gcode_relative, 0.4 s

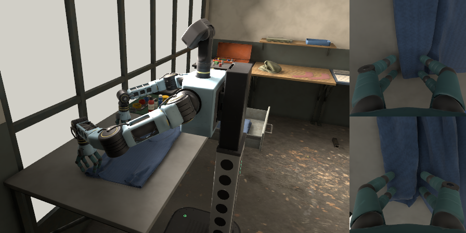R 560 -145 763, 3 -2 -100, -89 46 -3, 51, tips 19 -34 131, 19 33 131, -19 33 131, -19 -33 131. L 507 264 762, -12 0 -99, -99 -5 12, 45, tips 19 31 131, 19 -31 131, -19 -31 131, -19 31 131. Base. Camera -223 1137 1512, 31 -86 -40, -94 -35 3

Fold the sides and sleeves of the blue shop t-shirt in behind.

T1 G91 G1 X0.6 Y0.1 Z-0.1 A0.0 B0.0 C0.2 S48.8
T1 M100 (thumb) 0.0 1.5 0.0
T1 M100 (index) 0.0 -2.7 0.0
T1 M100 (middle) 0.0 -2.7 0.0
T1 M100 (ring) 0.0 2.7 0.0
T2 G91 G1 X-0.4 Y-0.5 Z-0.4 A0.0 B0.0 C0.0 S43.8
T2 M100 (thumb) 0.0 -2.2 -0.3
T2 M100 (index) 0.0 2.2 0.0
T2 M100 (middle) 0.0 2.6 0.3
T2 M100 (ring) 0.0 -2.2 0.0
